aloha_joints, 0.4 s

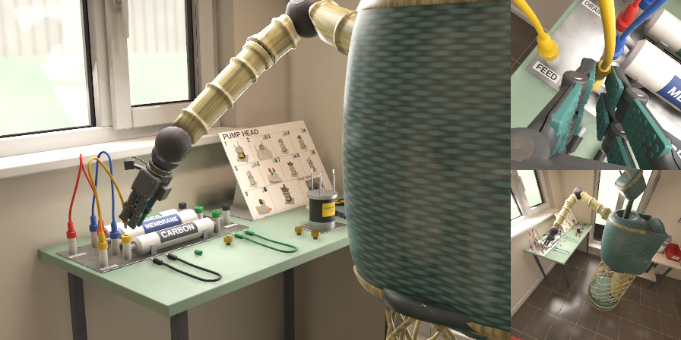R joints 113 31 40 106 55 39 -89, 841 -145 898, 56 6 -83, 9 -100 -1, 13. Torso joints 691. Base. Camera -200 1024 1316, 49 -85 -19, -87 -50 -2
[1.973, 0.542, 0.702, 1.847, 0.966, 0.682, -1.554, 0.12, 0.691, 0.000, 0.000, 0.000]

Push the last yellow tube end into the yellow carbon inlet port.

[1.938, 0.537, 0.701, 1.832, 0.927, 0.672, -1.525, 0.00, 0.691, 0.000, 0.000, 0.000]
